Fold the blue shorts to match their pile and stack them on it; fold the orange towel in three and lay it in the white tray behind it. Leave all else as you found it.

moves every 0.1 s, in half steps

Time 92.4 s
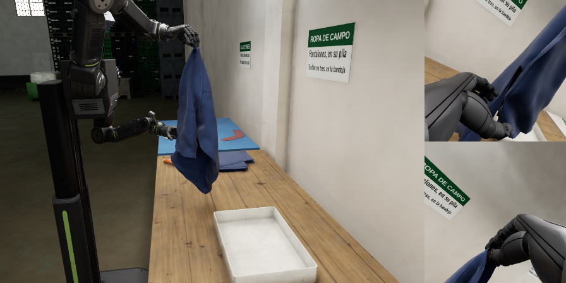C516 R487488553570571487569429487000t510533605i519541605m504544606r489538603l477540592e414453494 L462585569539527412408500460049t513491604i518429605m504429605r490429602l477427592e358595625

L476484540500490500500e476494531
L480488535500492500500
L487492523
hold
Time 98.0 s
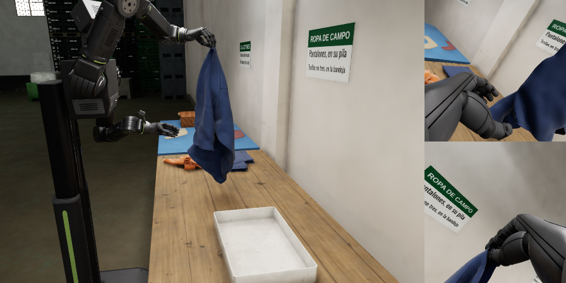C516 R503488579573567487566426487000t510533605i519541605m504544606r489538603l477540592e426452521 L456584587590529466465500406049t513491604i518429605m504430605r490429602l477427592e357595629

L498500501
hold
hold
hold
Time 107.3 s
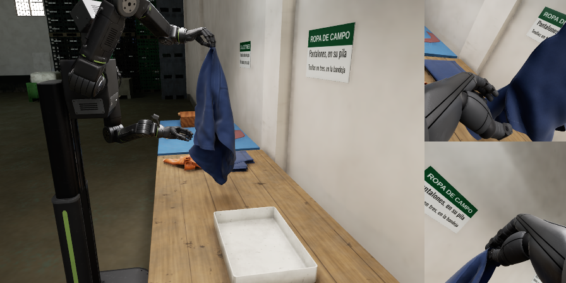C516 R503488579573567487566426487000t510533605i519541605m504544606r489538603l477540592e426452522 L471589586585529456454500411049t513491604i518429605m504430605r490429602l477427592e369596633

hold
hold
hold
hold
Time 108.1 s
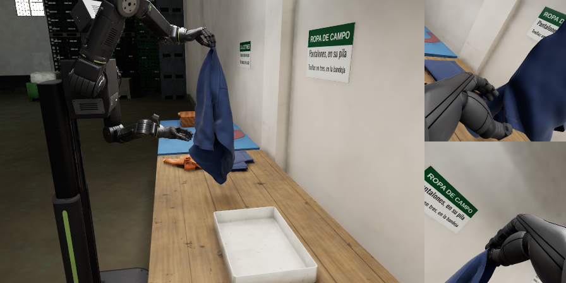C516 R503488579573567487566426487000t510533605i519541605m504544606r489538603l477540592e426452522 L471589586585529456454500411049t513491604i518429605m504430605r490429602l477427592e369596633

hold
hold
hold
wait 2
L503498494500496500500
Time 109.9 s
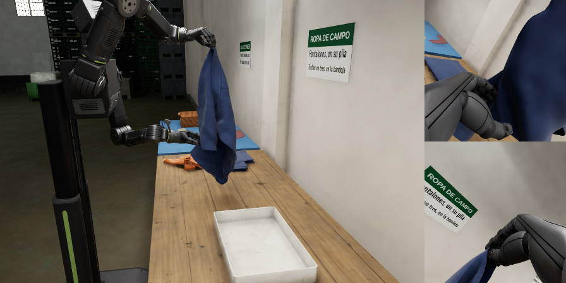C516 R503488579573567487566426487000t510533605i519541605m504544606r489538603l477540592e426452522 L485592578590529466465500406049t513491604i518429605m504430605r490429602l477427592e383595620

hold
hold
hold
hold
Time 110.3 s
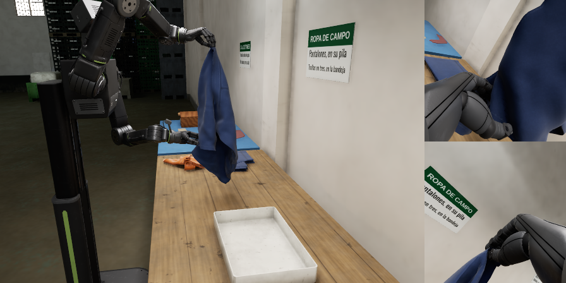C516 R503488579573567487566426487000t510533605i519541605m504544606r489538603l477540592e426452522 L486592578590529466465500406049t513491604i518429605m504430605r490429602l477427592e384595620

hold
hold
hold
hold
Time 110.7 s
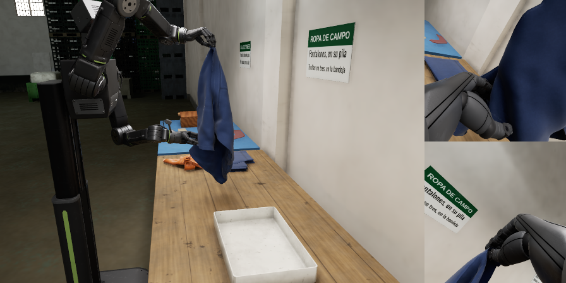C516 R503488579573567487566426487000t510533605i519541605m504544606r489538603l477540592e426452522 L486592578590529466465500406049t513491604i518429605m504430605r490429602l477427592e384595620

hold
hold
hold
hold
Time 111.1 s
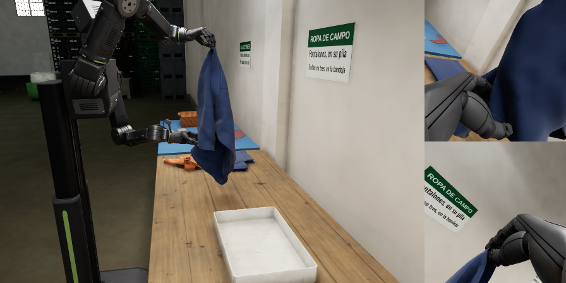C516 R503488579573567487566426487000t510533605i519541605m504544606r489538603l477540592e426452522 L486592578590529466465500406049t513491604i518429605m504430605r490429602l477427592e384595620

hold
hold
hold
hold
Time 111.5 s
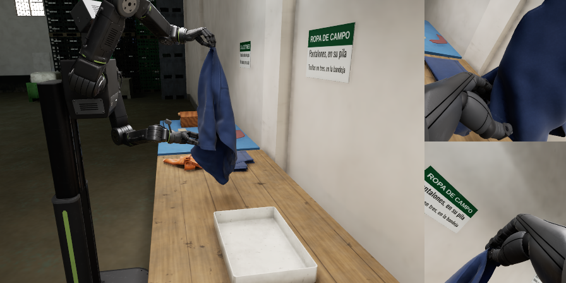C516 R503488579573567487566426487000t510533605i519541605m504544606r489538603l477540592e426452522 L486592578590529466465500406049t513491604i518429605m504430605r490429602l477427592e384595620

hold
hold
hold
hold
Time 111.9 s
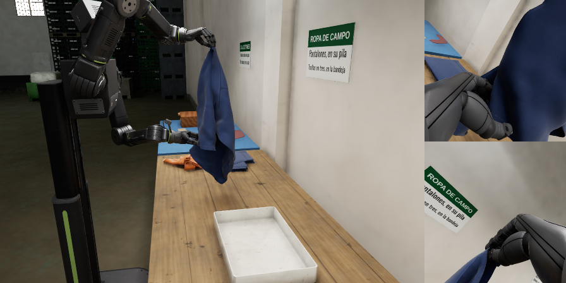C516 R503488579573567487566426487000t510533605i519541605m504544606r489538603l477540592e426452522 L486592578590529466465500406049t513491604i518429605m504430605r490429602l477427592e384595620

hold
hold
hold
hold
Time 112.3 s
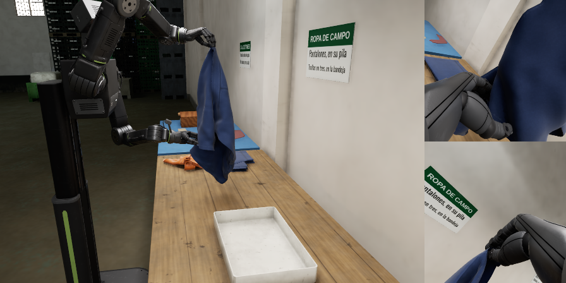C516 R503488579573567487566426487000t510533605i519541605m504544606r489538603l477540592e426452522 L486592578590529466465500406049t513491604i518429605m504430605r490429602l477427592e384595620

hold
hold
hold
hold
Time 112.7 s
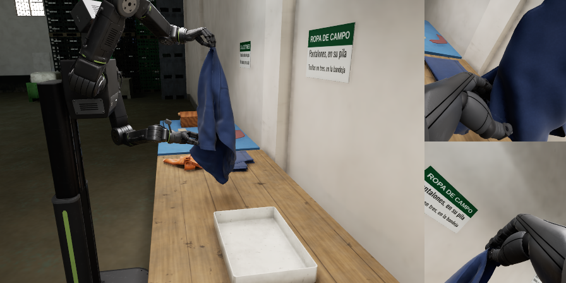C516 R503488579573567487566426487000t510533605i519541605m504544606r489538603l477540592e426452522 L486592578590529466465500406049t513491604i518429605m504430605r490429602l477427592e384595620

Lt500497500i500502500m500502500r500502500l500501500
Lt500495500i500505500m500505500r500505500l500504500
Lt500495500m500505500
Lt500495500i500505500m500505500r500505500l500503500
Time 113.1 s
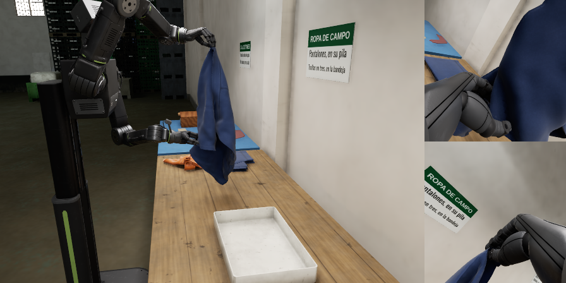C516 R503488579573567487566426487000t510533605i519541605m504544606r489538603l477540592e426452522 L486592578590529466465500406041t513487604i518434605m504434605r490434602l477431592e384595620

Lt500496500i500505500m500505500r500505500l500503500
Lt500496500i500505500m500505500r500505500l500503500
Lt500496500i500505500m500505500r500505500l500503500
Lt500496500i500506500m500505500r500505500l500503500
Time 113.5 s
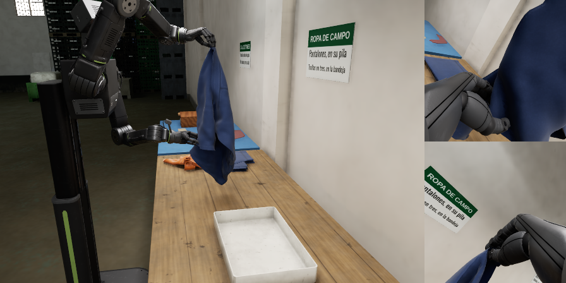C516 R503488579573567487566426487000t510533605i519541605m504544606r489538603l477540592e426452522 L486592578590529466465500406031t513483605i517440605m504440605r490439602l477434592e384595620

Lt500496500i500506500m500505500r500505500l500503500
Lt500496500i500506500m500505500r500505500l500503500
Lt499496500i500506500m500505500r500505500l500503500
Lt499496500i500506500m500505500r500505500l500504500
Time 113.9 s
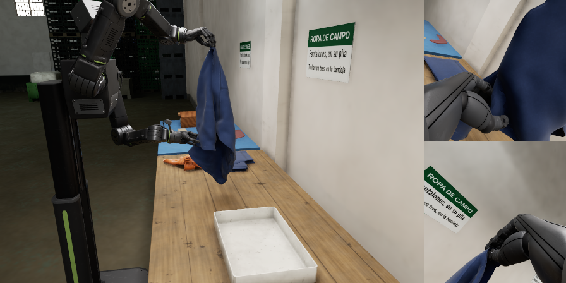C516 R503488579573567487566426487000t510533605i519541605m504544606r489538603l477540592e426452522 L486592578590529466465500406020t513478605i517447606m504446605r490445602l477438592e384595620

Lt500495500i500506500m500505500r500505500
Lt500495500i500506500m500505500r500505500l500504500
Lt500495500i500506500m500505500r500505500l500505500
Lt500495500i500507500m500505500r500505500l500505500
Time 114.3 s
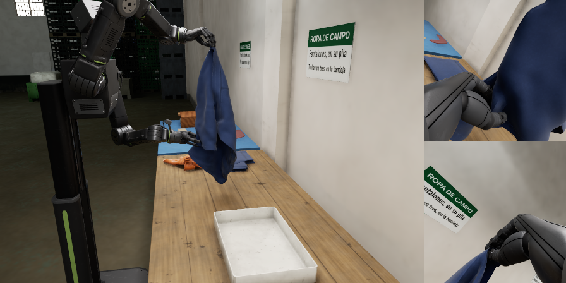C516 R503488579573567487566426487000t510533605i519541605m504544606r489538603l477540592e426452522 L486592578590529466465500406008t513473605i518453606m504452606r490451602l477443592e384595620

Lt500495500i500507499m500506500r500505500l500506500
Lt500495500i500507499m500506500r500505500l500506500
Lt500494499i500506498m500506499r500505500l500506500
Lt500493499m500506499r500505500l500506500
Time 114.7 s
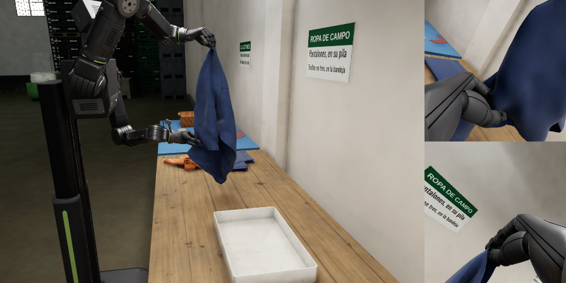C516 R503488579573567487566426487000t510533605i519541605m504544606r489538603l477540592e426452522 L486592578590529466465500406001t513472605i518459605m504457606r490457602l476450592e384595620

Lt500492498m500503499r500505500l500508500
Lt502479492i498511495m500506496l501509499
Lt504467484i497517491m501509494
Lt505464481i498520490m501511494
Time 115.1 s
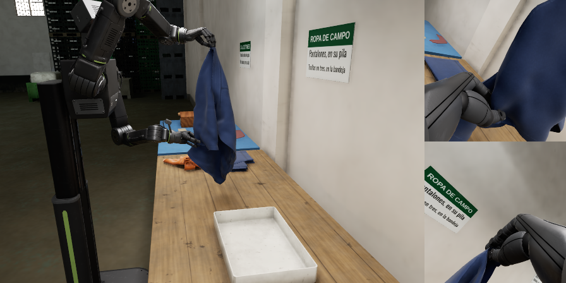C516 R503488579573567487566426487000t510533605i519541605m504544606r489538603l477540592e426452522 L486592578590529466465500406000t512470605i516459605m504458606r490461602l477459591e384595620

hold
hold
hold
hold
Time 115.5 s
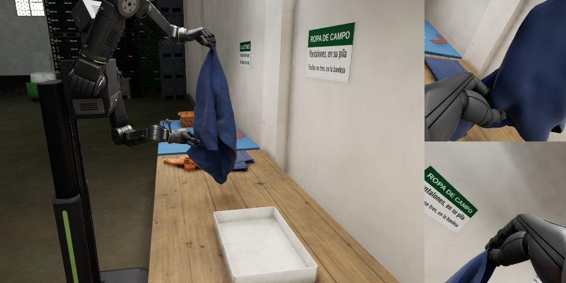C516 R503488579573567487566426487000t510533605i519541605m504544606r489538603l477540592e426452522 L486592578590529466465500406000t513470605i518459605m504457606r490461602l477460591e384595620

hold
hold
hold
hold
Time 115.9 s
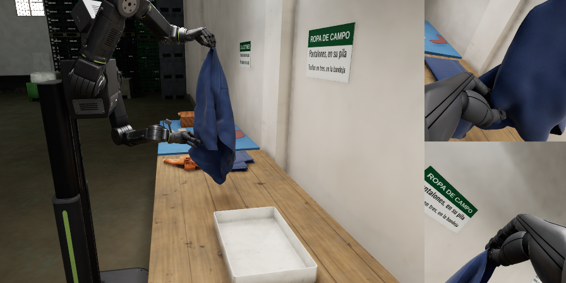C516 R503488579573567487566426487000t510533605i519541605m504544606r489538603l477540592e426452522 L486592578590529466465500406000t513470605i518459605m504457606r490461602l477460591e384595620

hold
hold
hold
hold
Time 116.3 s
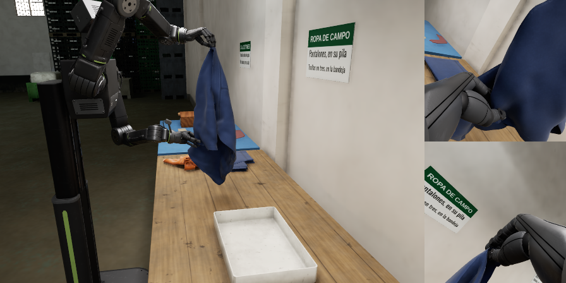C516 R503488579573567487566426487000t510533605i519541605m504544606r489538603l477540592e426452522 L486592578590529466465500406000t513470605i518459605m504457606r490461602l477460591e384595620

hold
hold
hold
hold
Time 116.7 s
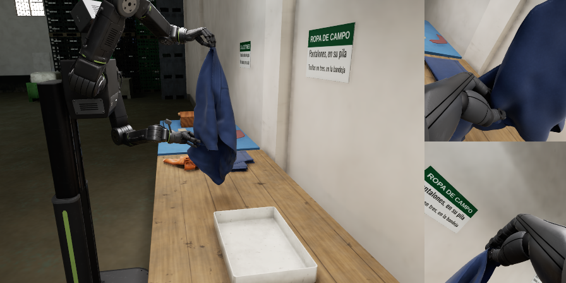C516 R503488579573567487566426487000t510533605i519541605m504544606r489538603l477540592e426452522 L486592578590529466465500406000t513470605i518459605m504457606r490461602l477460591e384595620

hold
hold
hold
hold
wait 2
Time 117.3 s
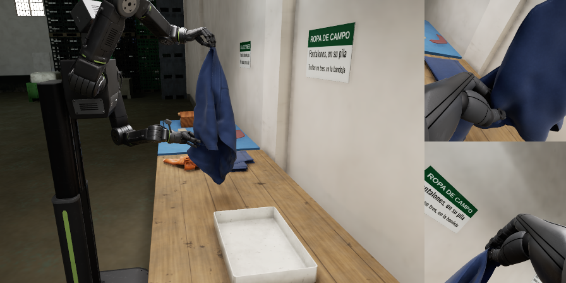C516 R503488579573567487566426487000t510533605i519541605m504544606r489538603l477540592e426452522 L486592578590529466465500406000t513470605i518459605m504457606r490461602l477460591e384595620

hold
hold
hold
hold
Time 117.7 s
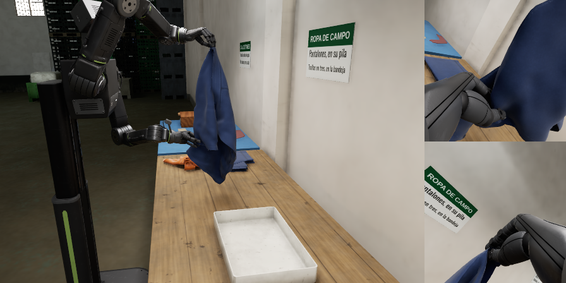C516 R503488579573567487566426487000t510533605i519541605m504544606r489538603l477540592e426452522 L486592578590529466465500406000t513470605i518459605m504457606r490461602l477460591e384595620

hold
hold
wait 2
R501500493499498498500 L492494511503502501500
R506502486499494498500 L485488524506506503500
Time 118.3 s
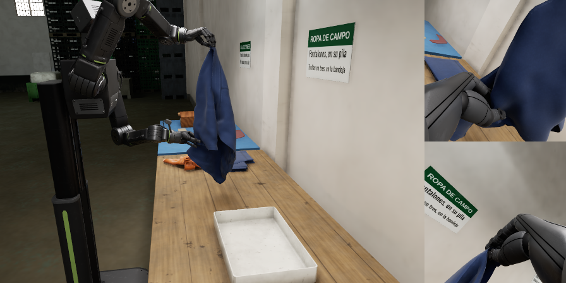C516 R503488579573567487566426487000t510533605i519541605m504544606r489538603l477540592e426452521 L486592578589529466465500406000t513470605i518459605m504457606r490461602l477460591e384595620

R508504477499492498500 L480482535509508504500
R509504475500492500500 L480478538512510505500
R509504475499492498500 L479476541512510505500
R511506474499492498500e503504471 L480476543513510507500
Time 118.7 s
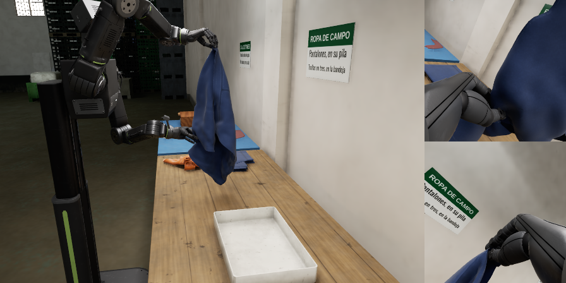C516 R505489575574566490566425491000t510533605i519541605m504544606r489538603l477540592e427453516 L482589584586534463459504409000t513470605i518459605m504457606r490461602l477460591e381596627

R511508474501492497500 L478474544513510507500
R510506472501490497500 L479472545513512507500e496496556
R510508472501490497500 L482470546514512506500
R509508470499490498500 L483468545514512506500e494494548
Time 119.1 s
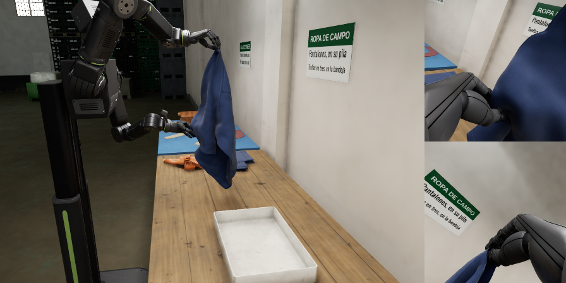C516 R508491570576565494565424494000t510533605i519541605m504544606r489538603l477540592e427454510 L479584592582541460453509412000t513470605i518459605m504457606r490461602l477460591e380595636

R509510470499490498500 L486466546515512508500e487494534
R509510470499490498500e513520452 L486466546515512508500e488494533
R507510471501488497500e517528448 L488462545518512504500e494494531
R506510469501488497500e518532445 L491460543522512502500e496496527
